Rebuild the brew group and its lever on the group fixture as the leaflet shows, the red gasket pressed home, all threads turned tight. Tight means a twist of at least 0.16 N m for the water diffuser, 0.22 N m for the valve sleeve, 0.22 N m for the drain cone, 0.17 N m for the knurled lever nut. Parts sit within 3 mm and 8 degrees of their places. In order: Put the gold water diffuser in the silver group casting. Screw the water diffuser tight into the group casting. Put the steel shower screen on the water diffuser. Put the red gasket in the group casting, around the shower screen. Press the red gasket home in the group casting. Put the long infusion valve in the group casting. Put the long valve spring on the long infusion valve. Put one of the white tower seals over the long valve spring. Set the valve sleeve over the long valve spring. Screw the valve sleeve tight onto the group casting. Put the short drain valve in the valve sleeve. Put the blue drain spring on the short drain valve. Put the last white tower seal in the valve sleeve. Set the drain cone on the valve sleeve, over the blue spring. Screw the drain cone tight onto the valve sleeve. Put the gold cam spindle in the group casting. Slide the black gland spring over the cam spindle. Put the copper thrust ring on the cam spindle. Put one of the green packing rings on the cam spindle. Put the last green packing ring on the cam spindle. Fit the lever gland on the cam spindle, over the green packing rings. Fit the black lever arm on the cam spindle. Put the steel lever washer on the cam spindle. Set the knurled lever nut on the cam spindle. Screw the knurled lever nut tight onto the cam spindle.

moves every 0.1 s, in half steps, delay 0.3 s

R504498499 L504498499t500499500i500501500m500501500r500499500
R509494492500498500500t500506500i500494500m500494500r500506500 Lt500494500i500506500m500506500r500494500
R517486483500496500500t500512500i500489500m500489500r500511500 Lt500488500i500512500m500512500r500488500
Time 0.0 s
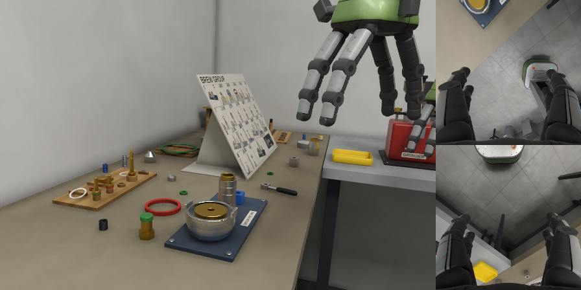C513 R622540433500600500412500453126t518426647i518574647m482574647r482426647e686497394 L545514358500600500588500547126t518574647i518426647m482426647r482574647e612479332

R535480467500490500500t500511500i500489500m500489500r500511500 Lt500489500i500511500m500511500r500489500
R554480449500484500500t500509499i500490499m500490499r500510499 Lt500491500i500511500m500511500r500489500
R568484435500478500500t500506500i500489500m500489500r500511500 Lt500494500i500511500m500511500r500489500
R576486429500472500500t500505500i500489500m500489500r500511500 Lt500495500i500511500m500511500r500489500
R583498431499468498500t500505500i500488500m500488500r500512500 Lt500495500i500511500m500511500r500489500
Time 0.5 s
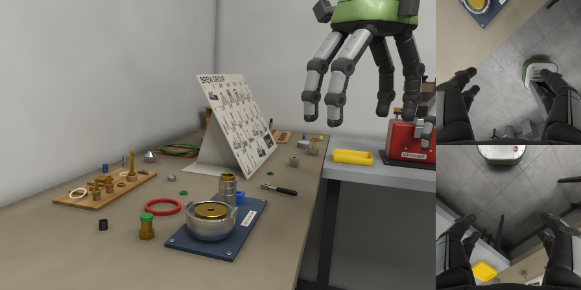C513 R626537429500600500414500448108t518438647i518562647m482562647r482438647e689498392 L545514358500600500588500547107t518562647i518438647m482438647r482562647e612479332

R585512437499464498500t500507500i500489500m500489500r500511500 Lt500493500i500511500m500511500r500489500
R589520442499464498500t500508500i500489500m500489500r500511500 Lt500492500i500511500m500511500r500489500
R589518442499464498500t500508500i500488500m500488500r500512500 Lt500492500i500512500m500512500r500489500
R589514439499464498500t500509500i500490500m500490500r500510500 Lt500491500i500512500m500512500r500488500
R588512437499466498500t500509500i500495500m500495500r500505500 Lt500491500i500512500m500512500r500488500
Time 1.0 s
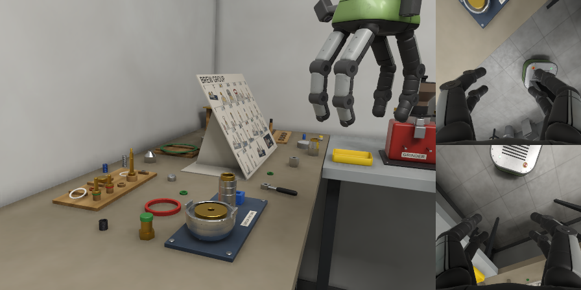C513 R646537412499600501431500428080t518448647i518545647m482545647r482455647e708502379 L545514358500600500588500547080t518552647i518455647m482455647r482545647e612479332

R585510437499470498500t500509500i500497500m500497500r500503500 Lt500492500i500505500m500505500r500495500
R579510439497474497500t500501500i500498500m500498500r500502500 L502498499t500489500i500505500m500505500r500495500
R565512450499480496500t500513497i500477494m500477494r500523494 Lt500495500i500502500m500502500r500498500
R548516464500488497500t500503500i500499500m500499500r500501500 Lt500486497i500524493m500524493r500476493
R528512480499494498500t500505500i500498500m500498500r500502500 Lt500497500i500501500m500501500r500499500
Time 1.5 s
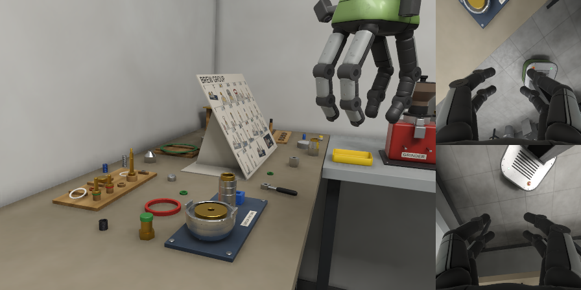C513 R668540397499600500454500411056t518462647i518534647m482534647r482466647e731505366 L545514358500600500588500547052t518538647i518470647m482470647r482531647e612479332

R514506492t500499501i500511502m500511502r500489502 Lt500493498i500506498m500506498r500494498
Ri500506501m500506501r500494501 Lt500501501i500490502m500490502r500510502
Rt500499500 Li500493501m500493501
hold
Lr500503501
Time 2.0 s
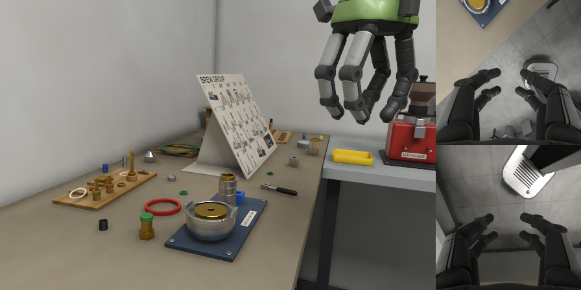C513 R676542390500600500462500408046t518468646i518530646m482530646r482470646e742506361 L545514358500600500588500547030t518526646i518480645m482480645r482521645e612479332

Re518450493
R503498497 L506496498
L506496498
Re518454493
R504500499
hold
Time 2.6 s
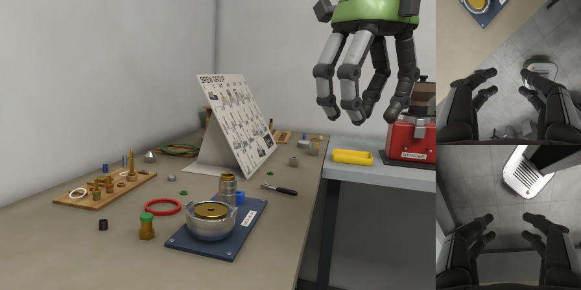C513 R676542390500600500462500408050t518467646i518533647m482533647r482467647e742506361 L545514358500600500588500547039t518528647i518473646m482473646r482528647e612479332

hold
B503500502
B508501506
B514502511
L500500503 B520503515
B526504519
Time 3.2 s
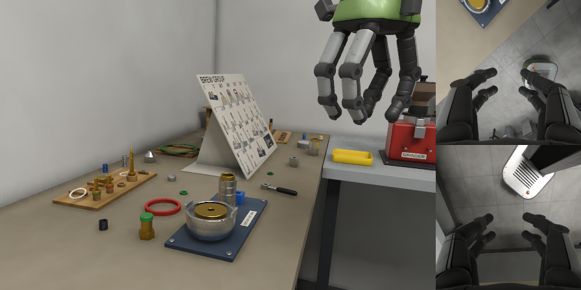C513 R676542391500600500462500407050t518467646i518533647m482533647r482467647e742506361 L545513358500600500588500547039t518528647i518473646m482473646r482528647e612479332

B532505523
B537506527
B541506530
R500500500 B545507533
B550508536
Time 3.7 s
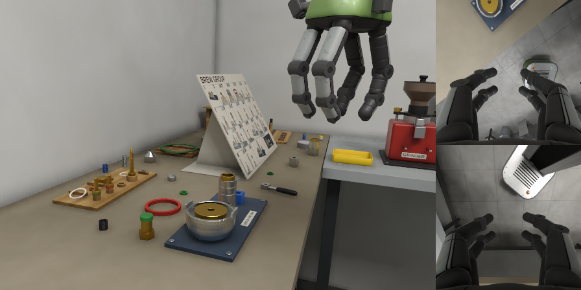C513 R664542399500600500468500405050t518467646i518533647m482533647r482467647e733506372 L536513357500600500585500553039t518528647i518473646m482473646r482528647e605478335

B554509540
B557510542
B559511544
B561511545
B563511546
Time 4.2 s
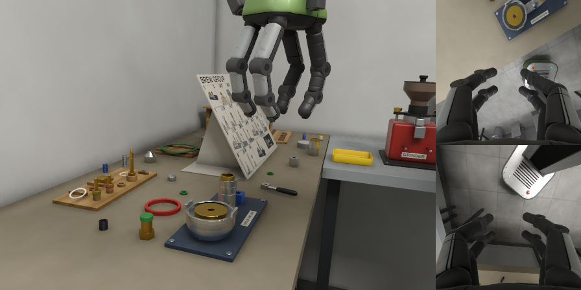C513 R639542413500600500481500402050t518467646i518533647m482533647r482467647e712506395 L517513356500600500577500563039t518528647i518473646m482473646r482528647e589478343

B564511547
B565511548
B564511548
B564511547
B562511546
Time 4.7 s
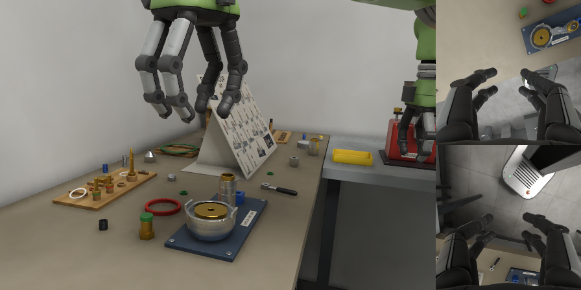C513 R603542427500600500497500400050t518467646i518533647m482533647r482467647e679506420 L492513350500600500566500575039t518528647i518473646m482473646r482528647e566478349

B561511545
B559511544
B556510541
B552508538
B548508536
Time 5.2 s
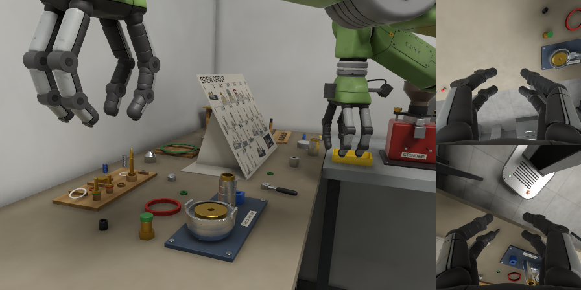C513 R566542434500600500514500401050t518467646i518533647m482533647r482467647e642506441 L469513340500600500552500585039t518528647i518473646m482473646r482528647e543478351

B544507533
B540506529
B535505525
B530505522
B524504518
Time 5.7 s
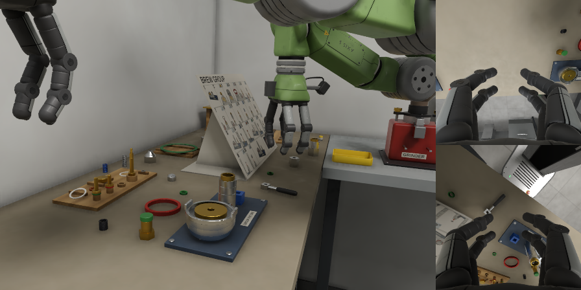C513 R539542436501600500525500403050t518467646i518533647m482533647r482467647e610506452 L454514331500600500542500591039t518528647i518473646m482473646r482528647e524478350

B519503514
B512502509
B506501505
hold
hold
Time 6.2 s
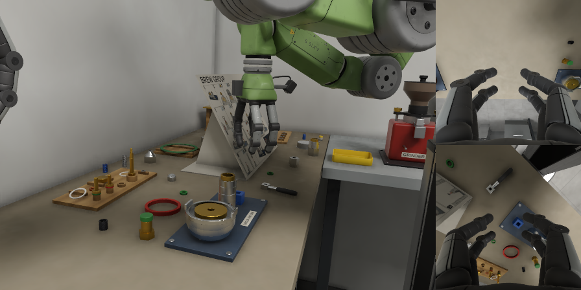C513 R521542435501600500533500406050t518467646i518533647m482533647r482467647e591506457 L444514324500600500535500594039t518528647i518473646m482473646r482528647e513478349

hold
hold
hold
L495504518500504500500
L492510538500508502500
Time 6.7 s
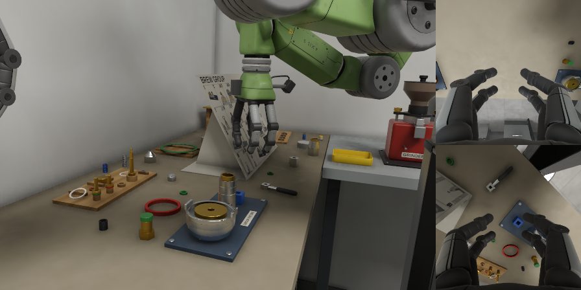C513 R521542435500600500533500406050t518467646i518533647m482533647r482467647e589506457 L445513323500600500534500594039t518528647i518473646m482473646r482528647e512478348

L488522563500516502500
L485536581502524502500
L481544593502530502500
L481548595502534504500
L481548593504538504500
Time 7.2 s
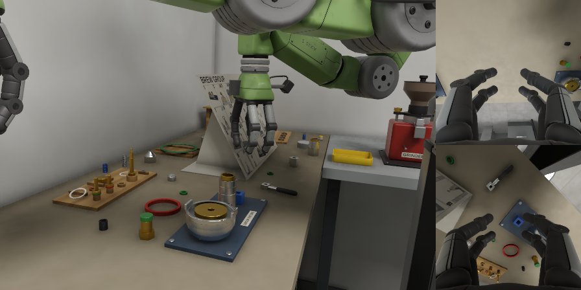C513 R520542435500600500533500406050t518467646i518533647m482533647r482467647e589506457 L442517332500600500542500591039t518528647i518473646m482473646r482528647e512481351

L483546587504538504500e501532526
L485542585504538504500e499526526
L487540581504538504500
L489538580504538504500
L490534578504540504500
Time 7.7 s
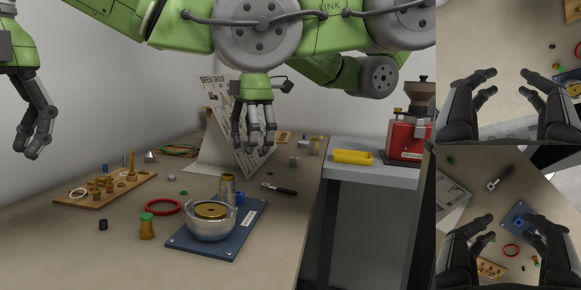C513 R520542435500600500533500406050t518467646i518533647m482533647r482467647e589506457 L436530356498600502568500573039t518528647i518473646m482473646r482528647e511492358

L494532578504540502500
L496530578506538502500
L499526580506538502500
L503520580506538502500
L509514581504538502500
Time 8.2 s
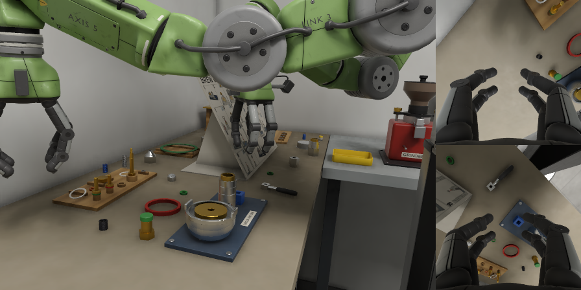C513 R520542435500600500533500406050t518467646i518533647m482533647r482467647e589506457 L433539376497600506589500546039t518528647i518473646m482473646r482528647e509497365

L511512583504538502500
L513510585506538502500
L511508587506538500500
L511508589506538500500e488488531
L509512591504540500500
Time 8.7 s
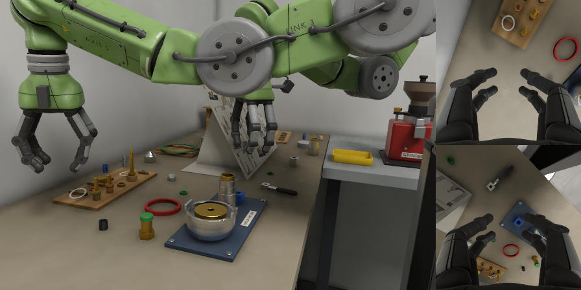C513 R520542435500600500533500406050t518467646i518533647m482533647r482467647e589506457 L435544398499599510599500513039t518528647i518473646m482473646r482528647e508500371

L506516597504538500500
L506520601506538500500
L504522604506536500500
L502526604504534500500
L500528602504528500500
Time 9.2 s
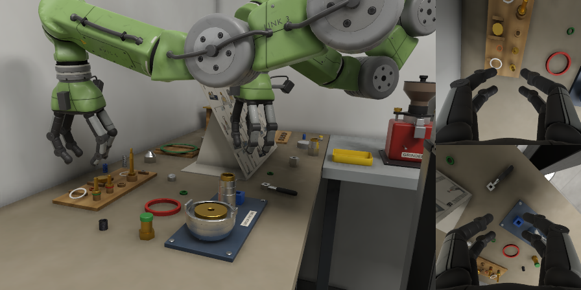C513 R520542435500600500533500406050t518467646i518533647m482533647r482467647e589506457 L437548422504599514598499478039t518528647i518473646m482473646r482528647e504498380

L499532592504522500500
L498534564504512500500
L500530534
L501520512
hold
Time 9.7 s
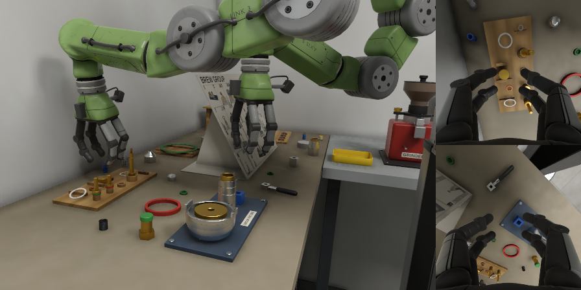C513 R520542435500600500533500406050t518467646i518533647m482533647r482467647e589506457 L437556448509599515589499454039t518528647i518473646m482473646r482528647e496493394

hold
hold
L500498498
hold
L498498498
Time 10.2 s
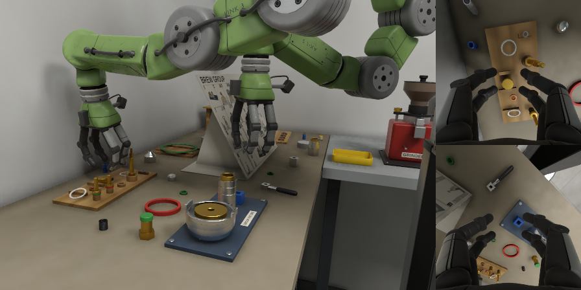C513 R520542435500600500533500406050t518467646i518533647m482533647r482467647e589506457 L437559450508598516589500454039t518528647i518473646m482473646r482528647e495492397

L498500496
hold
hold
hold
L504508500
L504518500500502500500
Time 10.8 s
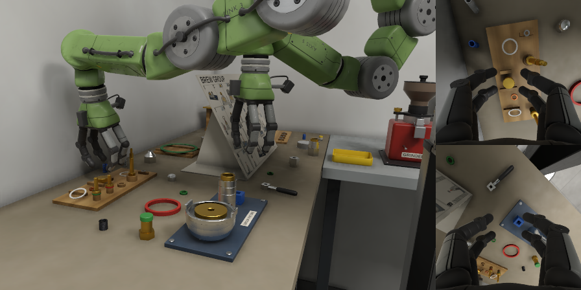C513 R520542435500600500533500406050t518467646i518533647m482533647r482467647e589506457 L436559450508598516589500454039t518528647i518473646m482473646r482528647e495492397

L504528500
L504528500
L504526498500500502500
L502518498
L502510498
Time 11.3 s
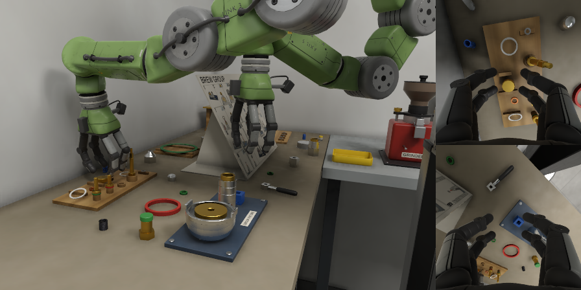C513 R520542435500600500533500406050t518467646i518533647m482533647r482467647e589506457 L436563450508598516588500453039t518528647i518473646m482473646r482528647e494493397

L500502500500500500500
L502500498
hold
Lm500510500r500492500
Lr500490500
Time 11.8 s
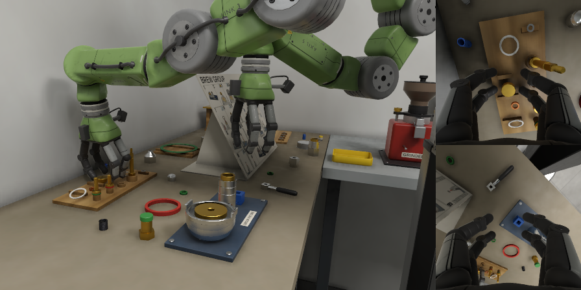C513 R520542435500600500533500406050t518467646i518533647m482533647r482467647e589506457 L436567451508599515588500453039t518528647i518473646m482473646r482528647e494493398

Lm500508500
hold
Lm500504500r500495499
Lm500506499r500493498
Lm500508499r500491498
Lm500509498r500490497
